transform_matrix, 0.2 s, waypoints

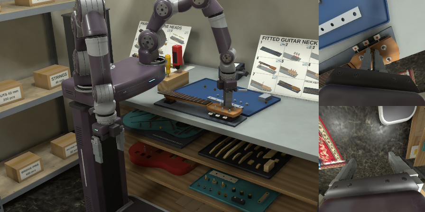R 301 -338 86, 0 0 -100, 0 100 0, 94. L 387 305 65, 0 0 -100, 78 -62 0, 12. Base. Camera 1237 -1153 767, -60 70 -39, 77 64 -5
right matrix: -1.000 0.000 -0.002 0.301 0.000 1.000 0.001 -0.338 0.002 0.001 -1.000 0.086; gripper: 0.094
left matrix: 0.622 0.783 0.001 0.387 0.783 -0.622 0.004 0.305 0.004 -0.002 -1.000 0.065; gripper: 0.012
base: 0.000 0.000 0.000

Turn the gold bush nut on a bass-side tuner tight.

right matrix: -1.000 0.000 -0.003 0.301 0.000 1.000 0.000 -0.338 0.003 0.000 -1.000 0.086
left matrix: 0.622 0.783 0.000 0.387 0.783 -0.622 0.005 0.305 0.004 -0.003 -1.000 0.064; gripper: 0.027
